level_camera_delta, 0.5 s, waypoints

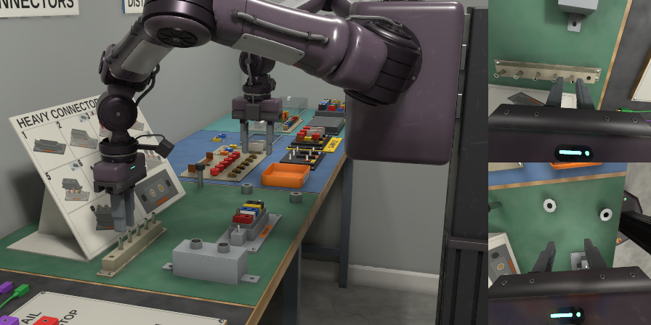R 30 332 1347, 0 100 0, 96 0 -29, 47. L -221 386 1004, 1 100 0, -29 1 -96, 21. Base. Camera 464, 0 26 97, 100 0 0

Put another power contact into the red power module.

R500500500 L492501495500500500500
